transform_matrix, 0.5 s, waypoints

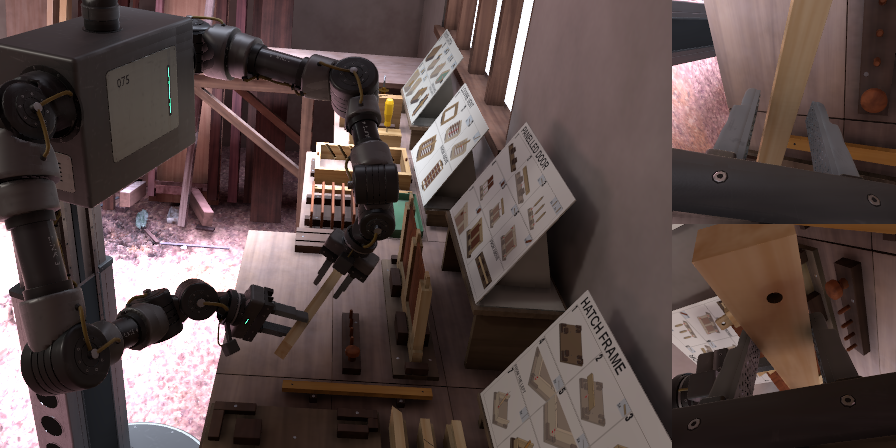R 463 -10 162, 78 50 -37, -42 -1 -91, 41. L 480 119 182, -42 -1 -91, 91 0 -42, 40. Base. Camera 878 -1045 1015, -28 83 -49, 93 36 7
right matrix: 0.460 -0.421 0.782 0.463 -0.864 -0.009 0.504 -0.010 -0.206 -0.907 -0.368 0.162; gripper: 0.041
left matrix: -0.008 0.910 -0.415 0.480 1.000 0.004 -0.010 0.119 -0.008 -0.415 -0.910 0.182; gripper: 0.040
base: 0.000 0.000 0.000

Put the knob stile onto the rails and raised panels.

right matrix: 0.460 -0.420 0.782 0.463 -0.862 -0.001 0.506 -0.010 -0.212 -0.907 -0.363 0.163; gripper: 0.032
left matrix: -0.008 0.910 -0.415 0.472 1.000 0.004 -0.010 0.119 -0.007 -0.415 -0.910 0.166
